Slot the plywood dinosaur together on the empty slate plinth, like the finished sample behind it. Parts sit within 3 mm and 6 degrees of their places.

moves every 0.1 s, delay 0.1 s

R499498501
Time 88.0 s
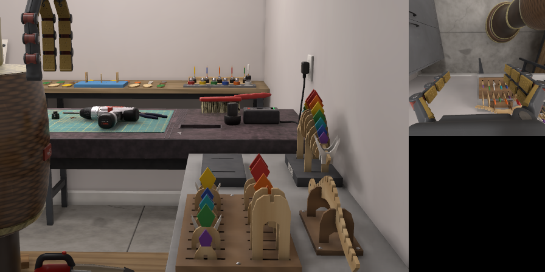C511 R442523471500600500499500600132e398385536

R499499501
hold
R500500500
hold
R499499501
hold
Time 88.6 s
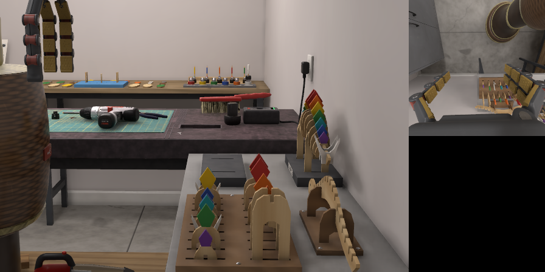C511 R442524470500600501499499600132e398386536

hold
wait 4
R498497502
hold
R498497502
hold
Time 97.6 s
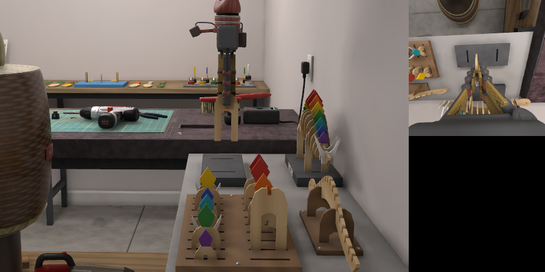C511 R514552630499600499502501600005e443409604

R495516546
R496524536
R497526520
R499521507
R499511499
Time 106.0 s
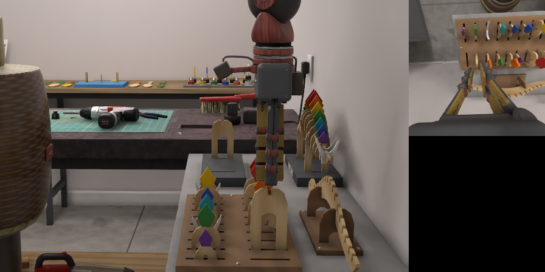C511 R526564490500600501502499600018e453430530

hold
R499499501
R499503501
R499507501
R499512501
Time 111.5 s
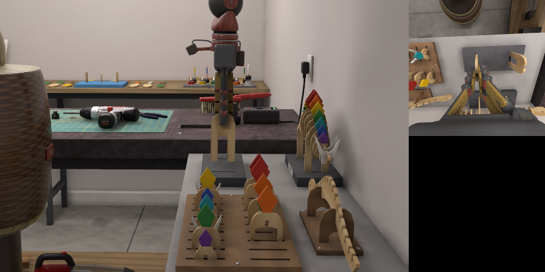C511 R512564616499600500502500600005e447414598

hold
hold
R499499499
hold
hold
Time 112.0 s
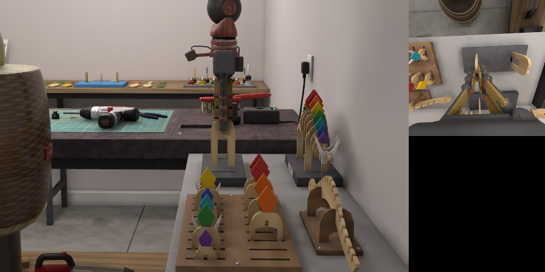C511 R512566616499600500502500600005e448415598

hold
R500499499
Re508500502
hold
hold
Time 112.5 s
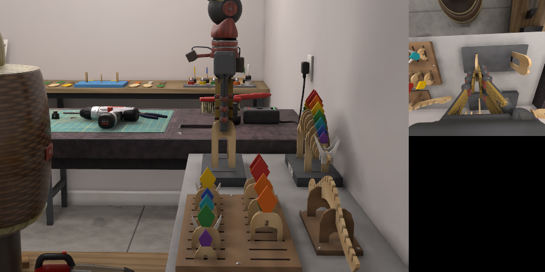C511 R512566616499600500502500600005e448415598

hold
R497500498
R497502498499500500500
R498503499
R499503500
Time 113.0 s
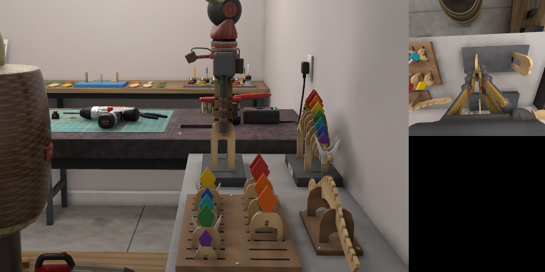C511 R512567616499600499502501600005e449415599

R499503499
R498503498
R499502498
R499502499
hold
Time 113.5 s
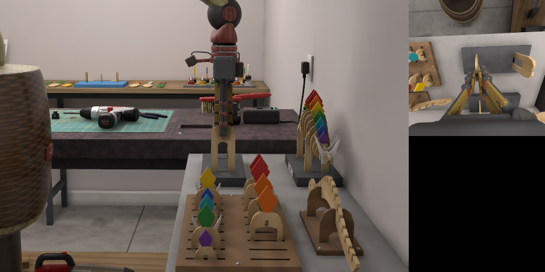C511 R512569616499600499502501600005e450416599

hold
hold
hold
hold
R498497499
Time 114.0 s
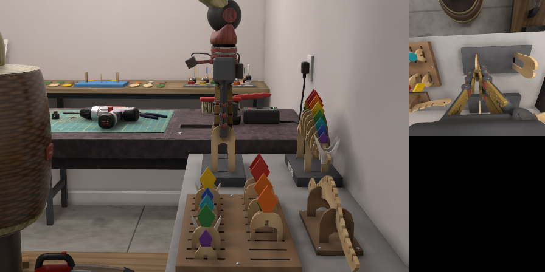C511 R512570616499600499502501600005e450417599

hold
hold
hold
R499500499
R499501499
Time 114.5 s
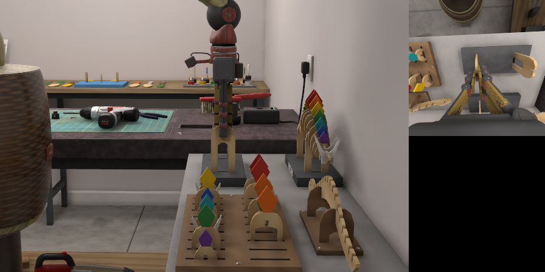C511 R512570616500600499502501600005e450416599

R498503499
R498503499500500500509
hold
R499499499500500500510
R499498499500500500507
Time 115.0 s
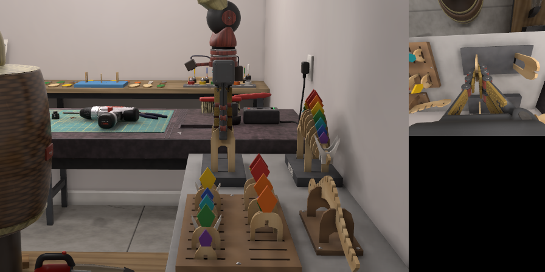C511 R512571616500600499502501600005e450418599

hold
hold
hold
hold
hold
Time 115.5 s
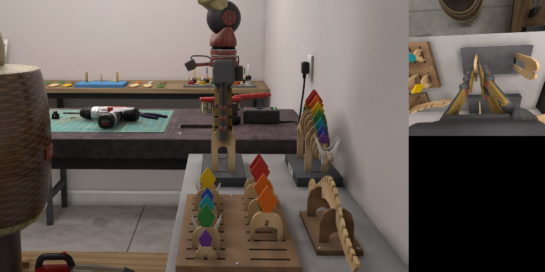C511 R512571616500600499502501600013e451418600

hold
hold
R499488498
R499476498
R501462495500499500500
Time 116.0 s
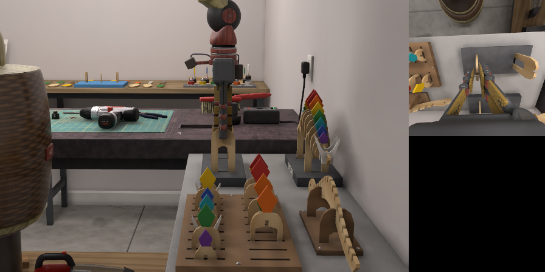C511 R512567616500600499502501600013e449415599

R502458490500497500505
R510469479500491500500
R515487467500484501500
R519500460500481501500
R521502458500480500500
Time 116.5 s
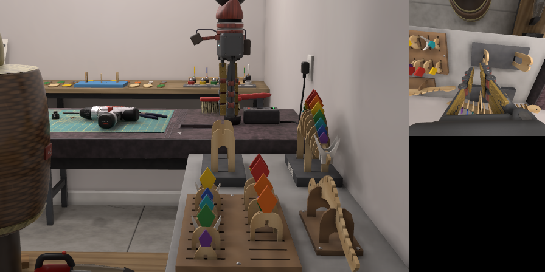C511 R516556606500600499486501599018e446409593

R520501458500480500500
R518501458500480500500
R518501458499480500500
R519501458499480499500
R520501458500480499500
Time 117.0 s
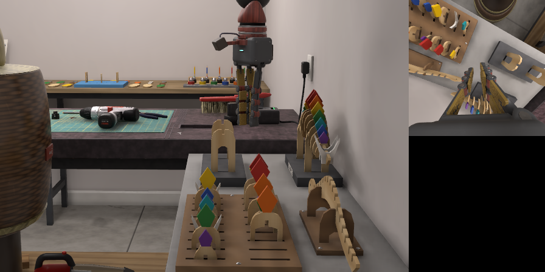C511 R527557585499600499452500588018e452413582

R520501458500480499500
R520501458500481500500
R519501458499481500500
R519502458499480499500
R519502459500480499500
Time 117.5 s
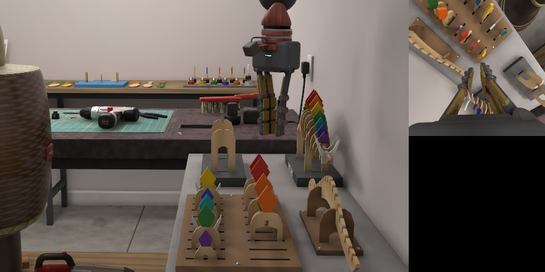C511 R538559563499600500425499566018e458419571

R519501459500480500500
R520501459500480500500
R520501459499480499500
R520501459499480499500
R519501459500480499500
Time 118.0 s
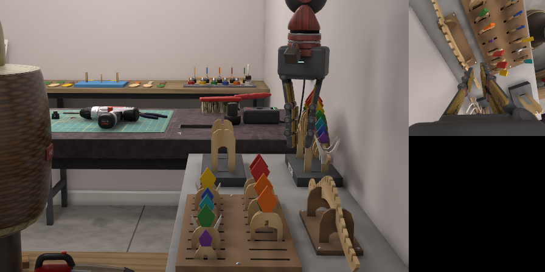C511 R549560542499600500406499535018e464429559

R519502459500481499500
R517504462500482499500
R515507468499483500500
R509513480499489500500
R503517493
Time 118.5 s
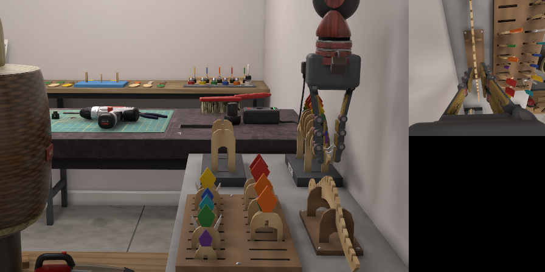C511 R558564522499600501400499503018e469441549

R499512501
hold
hold
hold
hold
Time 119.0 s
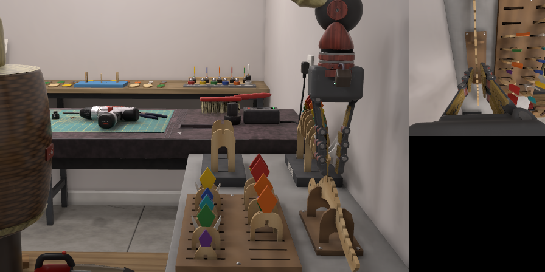C511 R558568521499600500400499502018e470446547

hold
R499498502
R499498503
hold
hold
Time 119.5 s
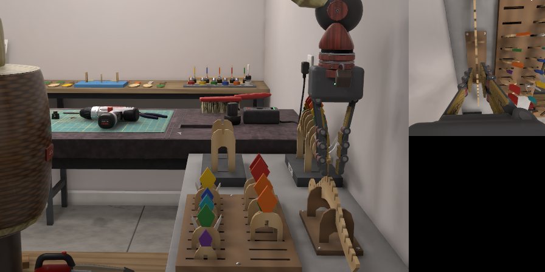C511 R559568522499600500400499502018e470446548

hold
hold
R498503501
R498508501
R498514501
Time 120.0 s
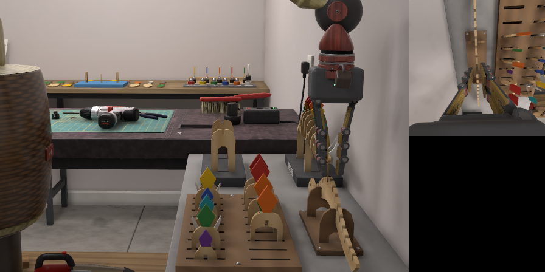C511 R558570522499600500400499502018e471447547

R499515501
R498515501
R498512501
R498507501
hold
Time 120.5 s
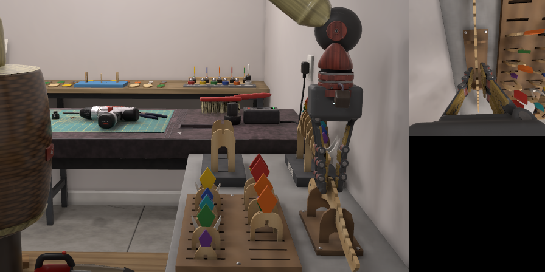C511 R558578522499600500400499502018e472452547

hold
R498497502500501499482
hold
R499498501500500500500
hold
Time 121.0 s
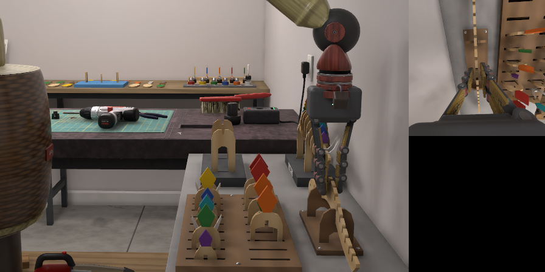C511 R558577522500600500400500502018e472452547

hold
hold
hold
hold
hold
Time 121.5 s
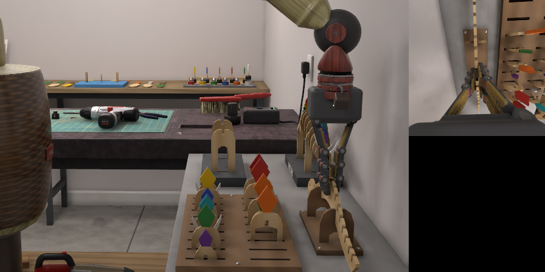C511 R558578522499600500400499502006e472452547

hold
R498496501
R498487501
R499475501
R499459501
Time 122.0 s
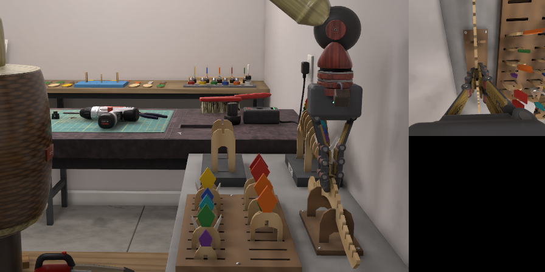C511 R558575522500600500400500502005e472451547

R498448501
R499441501
R498440501
R499439501
R499439501
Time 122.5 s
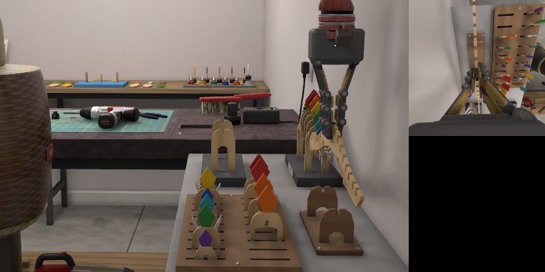C511 R558548522500600500400500502005e466435549

R499440501
R498440504
R493447515
R487458529
R481479543
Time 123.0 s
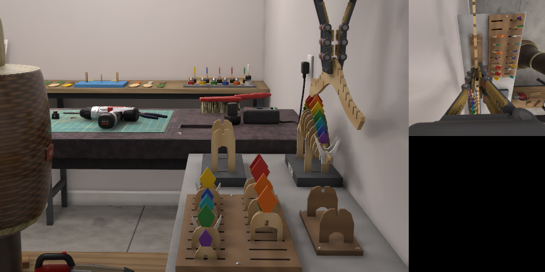C511 R556519527500600500400500502005e458418553

R478498551
R477511554
R477513553
R477513553
R476513552
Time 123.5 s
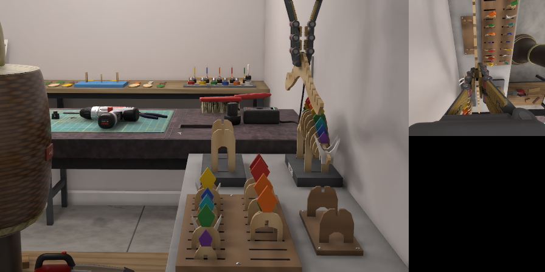C511 R546522551500600500400500502005e452409564

R476513552
R476512552
R477512552
R477513552
R477513551
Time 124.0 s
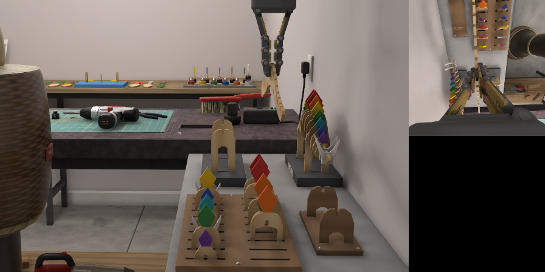C511 R534530582500600499400500502005e445403579

R477512551
R477512551
R477513551
R478512551
R477513551
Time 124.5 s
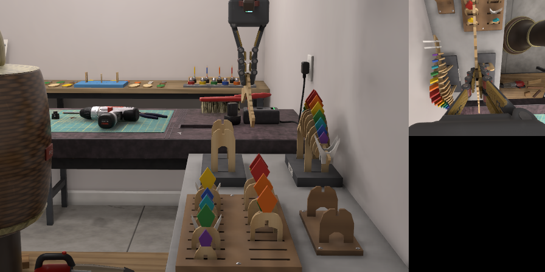C511 R523538609500600499400500502005e442403592

R477513551
R477514549
R480520542
R484527533
R491528518
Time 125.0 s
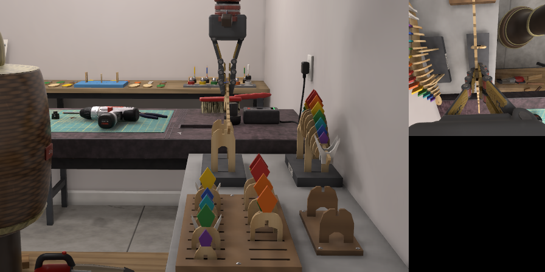C511 R513548633499600499400499502005e441407605

R497522505
R499512498
hold
hold
hold
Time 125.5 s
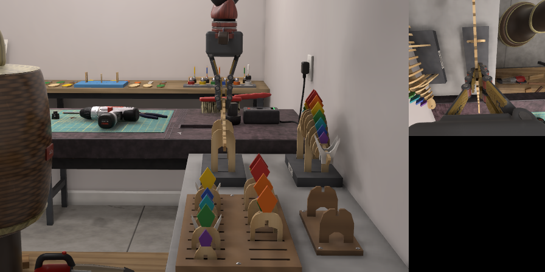C511 R512555634499600500400499502005e443411606

hold
hold
R500499498
R500498497
hold
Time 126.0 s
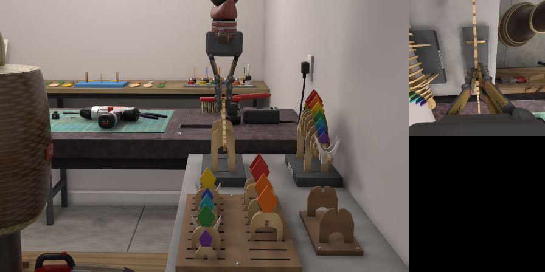C511 R512555634499600500400499502005e443411606

hold
hold
hold
hold
hold
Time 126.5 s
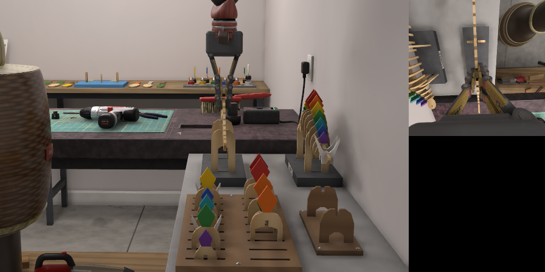C511 R512555634499600500400499502005e443411606

hold
hold
hold
hold
hold
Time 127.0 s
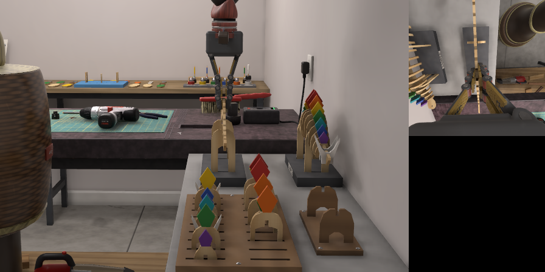C511 R512555634499600500400499502005e443411606

hold
hold
hold
hold
hold
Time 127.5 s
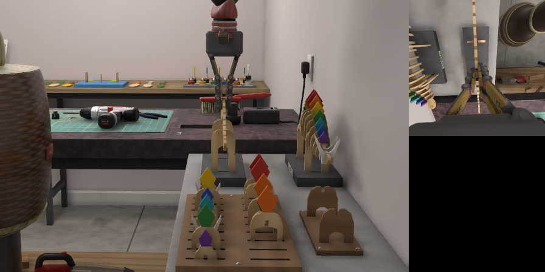C511 R512555634499600500400499502005e443411606

R498501499
R498503499500500499500
R498504499
R498503499
R498503498
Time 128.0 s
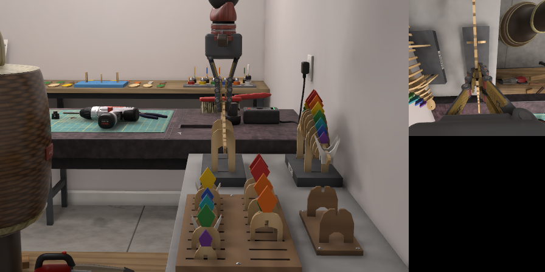C511 R512557634500600500400500502005e444411606

R499503498
R500502499
R499502499
R499502499
R498503499
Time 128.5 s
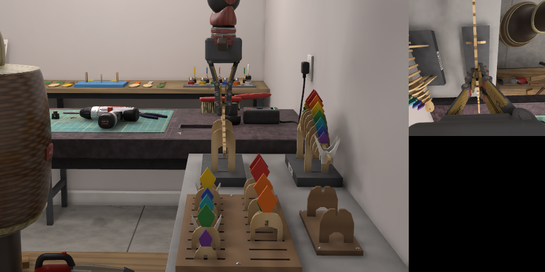C511 R512559634500600500400500502005e445413607

R499503499
R499503499
hold
hold
hold
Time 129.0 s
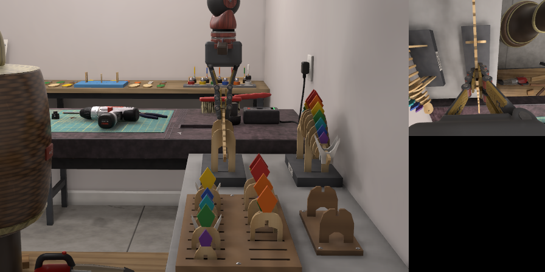C511 R512561634500600500400500502005e446414607

hold
hold
R498498499
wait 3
R498500499
R498503499500500500510
R499503499500500500507
hold
